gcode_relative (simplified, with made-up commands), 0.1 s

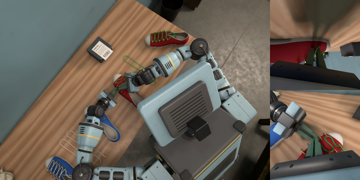R 539 94 81, 35 65 -68, 85 -52 -7, 3. L 549 127 54, 21 -78 -59, 97 9 24, 10. Base. Camera 321 182 1175, 14 -13 -98, -64 -77 1

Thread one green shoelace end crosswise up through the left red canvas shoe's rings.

T1 G91 G1 X0.0 Y0.0 Z0.0 A0.0 B0.0 C0.0 S0.0
T2 G91 G1 X0.0 Y0.0 Z0.0 A0.0 B0.0 C0.0 S11.8
